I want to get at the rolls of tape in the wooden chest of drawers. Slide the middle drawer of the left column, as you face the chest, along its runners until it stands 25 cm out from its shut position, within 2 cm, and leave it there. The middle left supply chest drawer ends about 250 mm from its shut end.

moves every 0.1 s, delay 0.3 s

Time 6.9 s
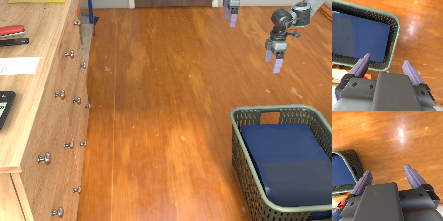C536 R589687703500600500489500599094e648613770 L622695603500600500488500599094e687617656

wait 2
Re495499503
hold
Re491499503
Re489498503
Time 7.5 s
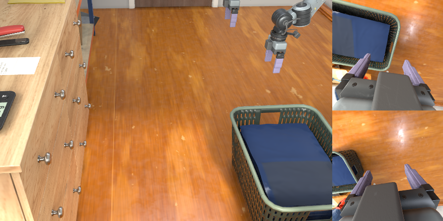C536 R589687703500600500488500599094e647613770 L622695603500600500488500599094e687617656

Re489497502
hold
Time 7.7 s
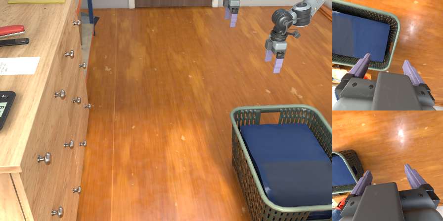C536 R589687703500600500488500599094e645613771 L622695603500600500488500599094e687617656

hold
hold
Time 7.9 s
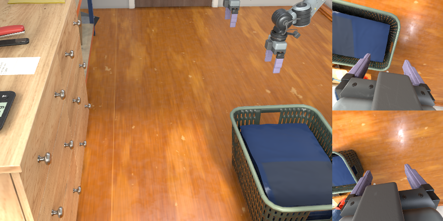C536 R589687703500600500488500599094e643612771 L622695603500600500488500599094e687617656

hold
B503502500
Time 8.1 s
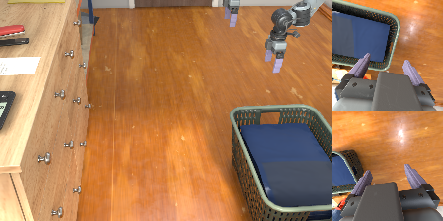C536 R589687703500600500489500599094e642612771 L622695603500600500488500599094e687616656

B509506500
B515510500
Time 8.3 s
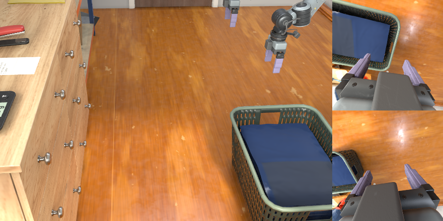C536 R589687703500600500489500599094e642612771 L622695603500600500488500599094e687616656

B521513500
B526517500
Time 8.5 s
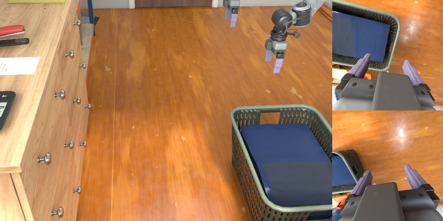C536 R589687703500600500489500599094e641612770 L622696603500600500488500599094e685616654

B531520499
B536523499
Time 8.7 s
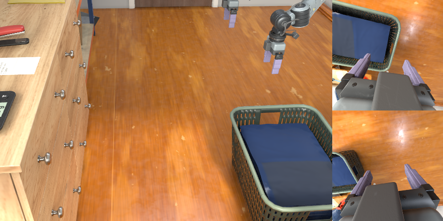C536 R585687700500600500489500599094e637612767 L618695599500600500488500599094e681616651

B541526500
B545529500
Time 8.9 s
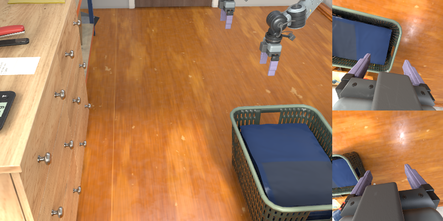C536 R579687695500600500489500599094e631612762 L612695595500600500488500599094e675616646

B548531499
B551533499
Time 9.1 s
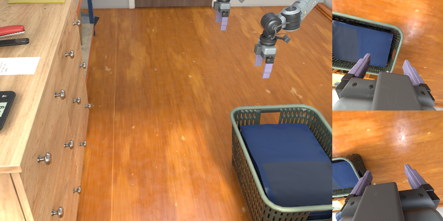C536 R571687689500600500489500599094e622612755 L604695589500600500488500599094e667616639

B554535500
B556536500
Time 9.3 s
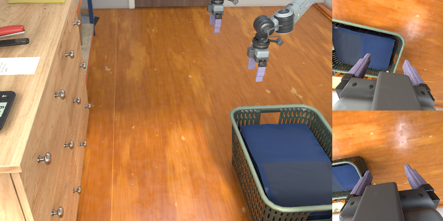C536 R561687681500600500489500599094e613612747 L594695580500600500489500599094e657616631

B558537499
B558537499
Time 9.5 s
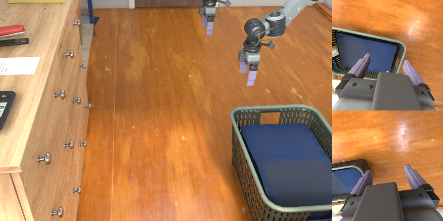C536 R551687672500600500489500599094e601612738 L583695572500600500489500599094e646616622

B559538499
B559538500
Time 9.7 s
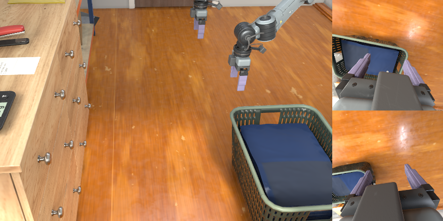C536 R539687662500600500489500599094e590612728 L571695562500600500489500599094e633616612

B558537500
B556536499
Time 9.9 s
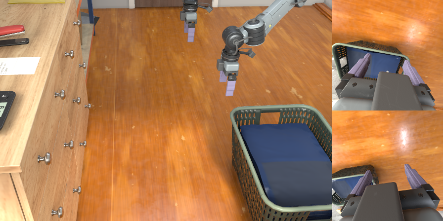C536 R526687653500600500489500599094e577612718 L559695552500600500489500599094e621616602

B555535499
B552534500
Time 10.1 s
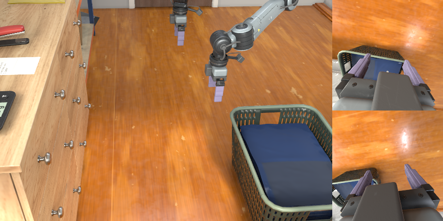C536 R514687643500600500489500599094e565612708 L547695542500600500489500599094e609616592

B549532500
B546529499
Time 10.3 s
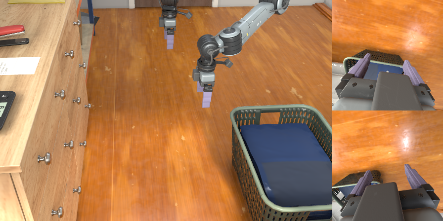C536 R502687633500600500489500599094e554612699 L535695533500600500489500599094e597616583

B543527499
B538524500
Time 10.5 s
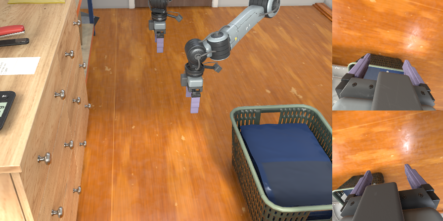C536 R492687625500600500489500599094e544612691 L524695524500600500489500599094e587616575

B533521500
B528518500
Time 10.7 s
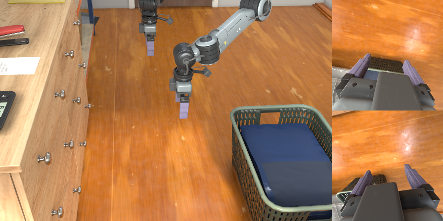C536 R482687617500600500489500599094e535612683 L515695516500600500489500599094e578616567

B522515500
B517511500
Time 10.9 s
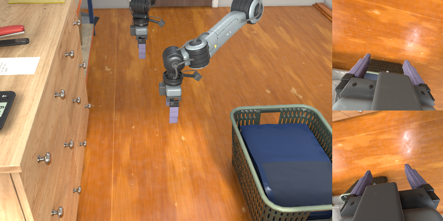C536 R474687611500600500489500599094e527612678 L506695510500600500489500599094e571616562

B512507499
B506504499
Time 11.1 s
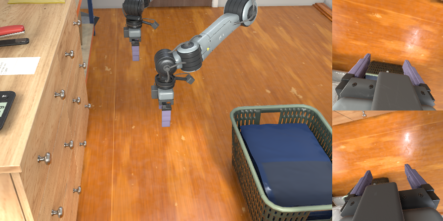C536 R469687607500600500489500599094e523612674 L501695506500600500489500599094e566616558

hold
hold
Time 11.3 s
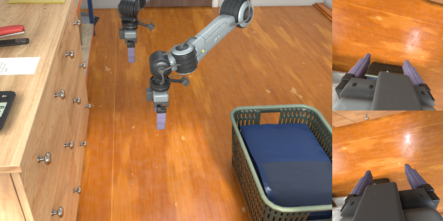C536 R466687604500600500489500599094e520612672 L498695503500600500489500599094e563616556

hold
hold
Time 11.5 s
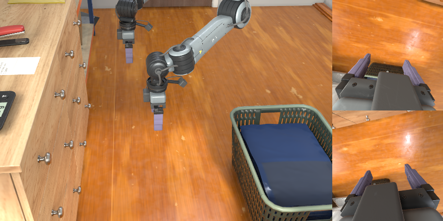C536 R465687604500600500490500599094e520612671 L497695503500600500489500599094e563616555

hold
hold
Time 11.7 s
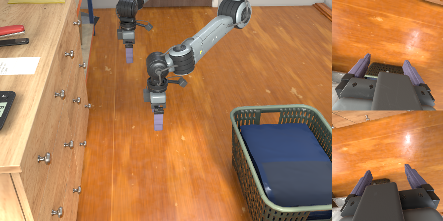C536 R466687604500600500490500599094e520612671 L498695503500600500489500599094e563616555

hold
hold
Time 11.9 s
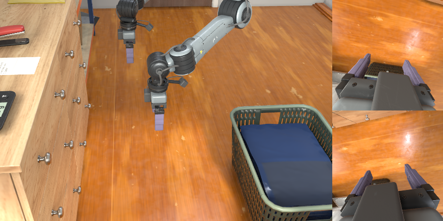C536 R466687604500600500490500599094e520612671 L497695503500600500489500599094e563616555

R500504500e500504500 L500504500e500504500
R500510500e500510500 L500510500e500510500
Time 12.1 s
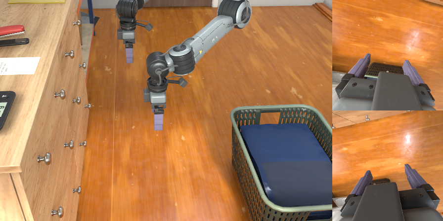C536 R466687604500600500490500599094e520612671 L497695503500600500489500599094e563616555

R500515500e500516500 L500515500e500516500
R500520500e500519500 L500520500e500519500
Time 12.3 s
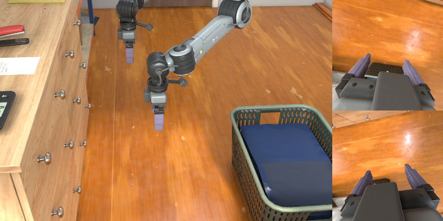C536 R466687604500600500490500599094e520613671 L497695503500600500489500599094e563617555

R500525500e499520500 L500525500e501520498
R500525500e498520500 L500526500e501520497
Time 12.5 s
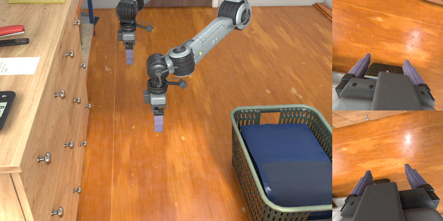C536 R466690604500600500490500599094e520616671 L497698503500600500489500599094e563620555

R500522500e499520500 L501522500e501520499
R500520500e500520500 L500519500e500520500
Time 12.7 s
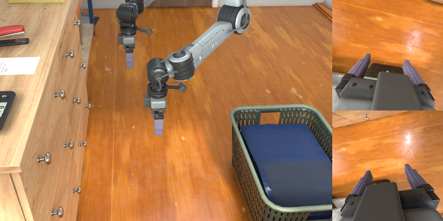C536 R466696604500600500490500599094e519621671 L497704503500600500489500599094e563625555

R500520500e500520500 L500519500e500520500
R500520500e500520500 L500520500e500520500
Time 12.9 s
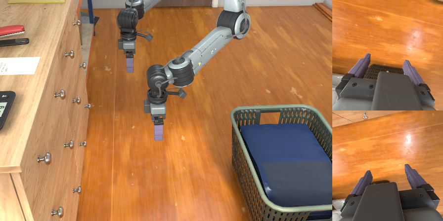C536 R466701604500600500489500599094e519625671 L498709503500600500489500599094e563630554

R500518500e501520500 L500519500e500520501
R500518500e501520500 L500519500e500520501
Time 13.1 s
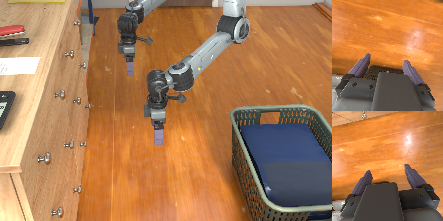C536 R466706604500600500489500599094e519629671 L498714503500600500489500599094e563634554

R500521500e500520500 L500520500e500520500
R500520500e500520500 L500520500e500520500
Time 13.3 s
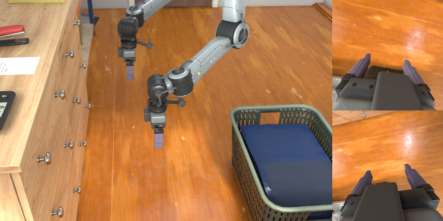C536 R465710604500600500489500599094e519634671 L498718503500600500489500599094e563638554

R500519500e500520500 L500519500e500520500
R500519500e500520500 L500519500e500520500
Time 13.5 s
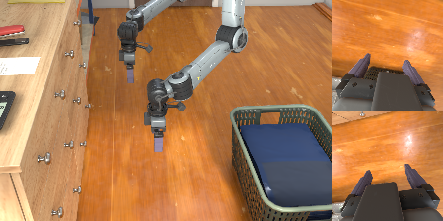C536 R465714604500600500490500599094e519638671 L498723503500600500489500599094e563643554

R500520500e500520500 L500520500e500520500
R500518500e501520500 L500518500e499520501
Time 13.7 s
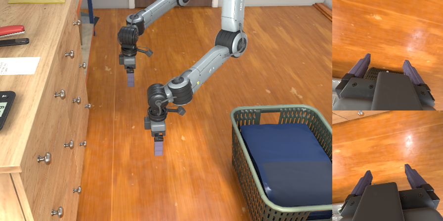C536 R465719604500600500490500599094e519643671 L498727503500600500489500599094e563647554

R500513500e503520500 L500512500e499520504
R500506500e502512500 L500506500e499512503
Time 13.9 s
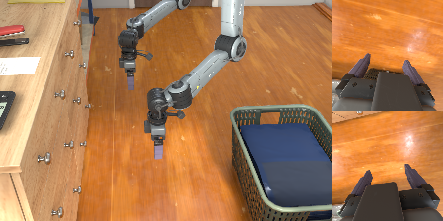C536 R465723604500600500490500599094e519647671 L498731503500600500489500599094e563652554

hold
hold
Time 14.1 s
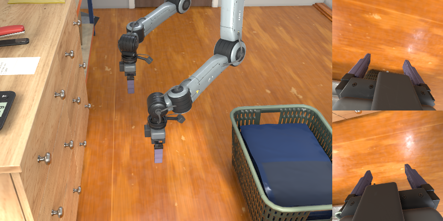C536 R466727604500600500490500599094e520652671 L498735503500600500489500599094e563656555

hold
hold
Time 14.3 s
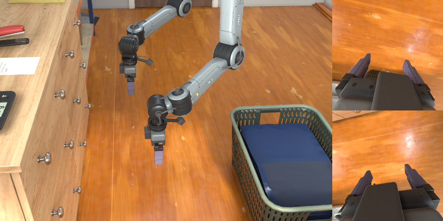C536 R466728604500600500490500599094e520653671 L498736503500600500489500599094e563657556

L498500500500500501478
L489498501500500504500
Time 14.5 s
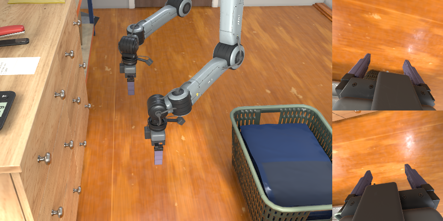C536 R465728604500600500490500599094e520653671 L497736503500600500489500599094e563657555

L478496501499500508500
L467494501498500512500
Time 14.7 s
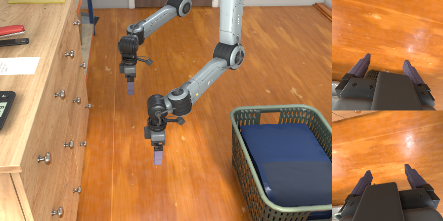C536 R465728604500600500490500599094e520653671 L497736503500600500489500599094e563657555

L459493501498500514500
L454492501499500517500
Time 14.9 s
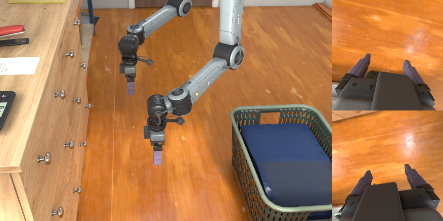C536 R466728604500600500490500599094e520653671 L494735503496600500489500599094e562657556

L450491501498500519500
L449491501498500519500
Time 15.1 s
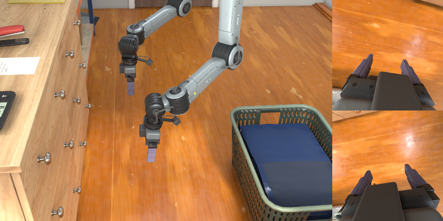C536 R465728604500600500490500599094e520653671 L486734503486599498489500599072e560657556

L449491500498501519500
L449491500498501519500
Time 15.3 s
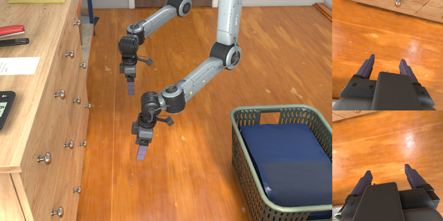C536 R465728604500600500490500599094e520653671 L475732504473596497489500599072e558657556

R500500500 L450491499498500518500
L455493498498500517500
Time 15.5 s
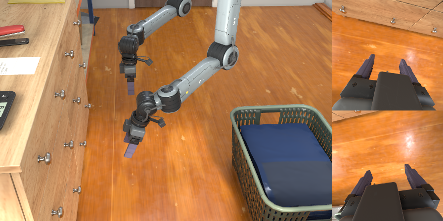C536 R466728604500600500490500599094e520653671 L464730504459591496490500599072e555657555

L463495498498500514500
L472496498498500511500
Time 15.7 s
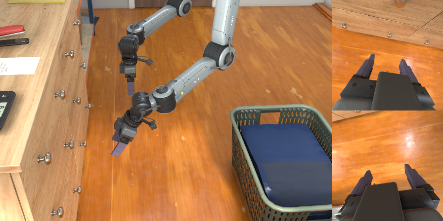C536 R466728604500600500490500599094e520653671 L453728504447585495490500600072e551657554

L480497499499500508500
L490499499500500504500
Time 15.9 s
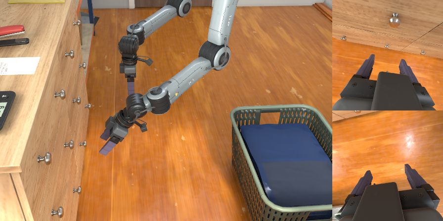C536 R465728604500600500490500599094e520653671 L443727503437577494490500600072e547656553

hold
hold
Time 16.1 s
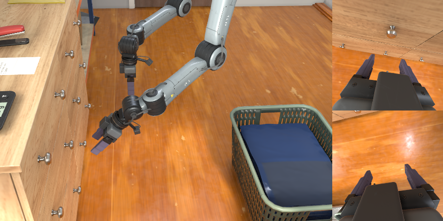C536 R465728604500600500490500599094e520653671 L437726503431572493490500600072e544656553

hold
hold
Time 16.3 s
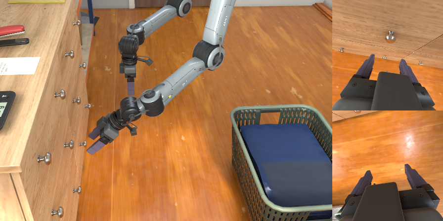C536 R465728604500600500490500599094e520653671 L435725503430571493490500600072e544656552

hold
L500501501
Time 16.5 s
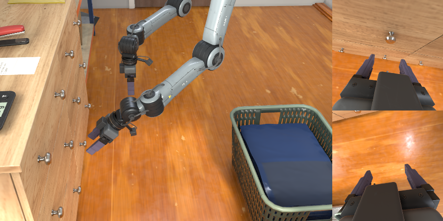C536 R466728604500600500490500599094e520653671 L436725503430571493490500600072e544656552

hold
hold
hold
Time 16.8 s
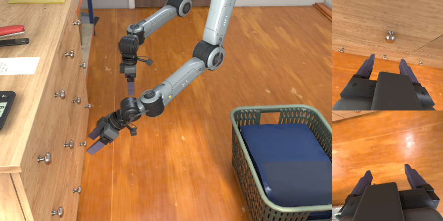C536 R466728604500600500490500599094e520653671 L436725503430571493490500600072e544656553

L490501499500500500482
L480502498
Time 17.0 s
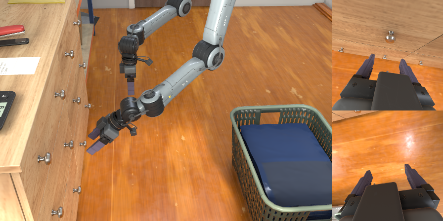C536 R466728604500600500490500599094e520653671 L436726503430571493490500600072e544656553

L473502497
L471501497
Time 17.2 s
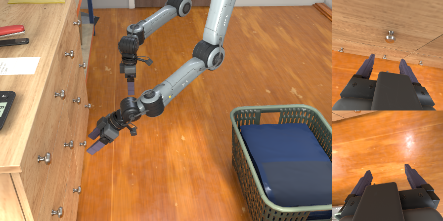C536 R466728604500600500490500599094e520653671 L434726503430571493490500600072e542656552

L474501497500499500500
L480501498
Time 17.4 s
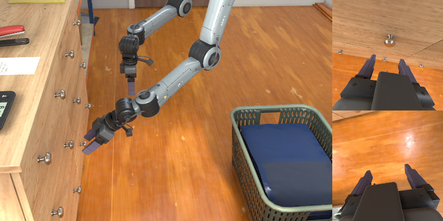C536 R466728604500600500490500599094e520653671 L428727503430571493490500600054e537654550

L486500499
L491500499
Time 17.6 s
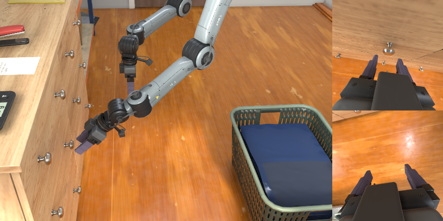C536 R465728604500600500490500599094e520653671 L422727502430571493490500599054e531652547

L495500500
hold
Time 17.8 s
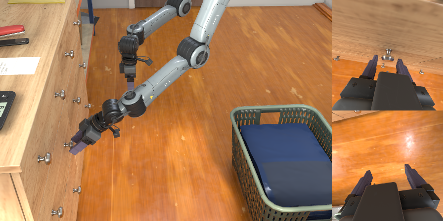C536 R465728604500600500490500599094e520653671 L419727502430571493490500599054e528650546

hold
L501500500500500500460
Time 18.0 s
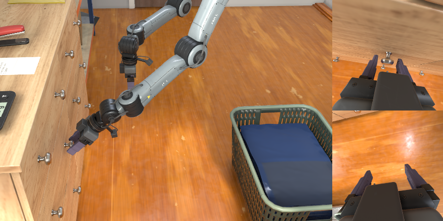C536 R465728604500600500490500599094e520653671 L417727501430571493490500599054e526650546

L500500500500500500460
L500500500500500500460
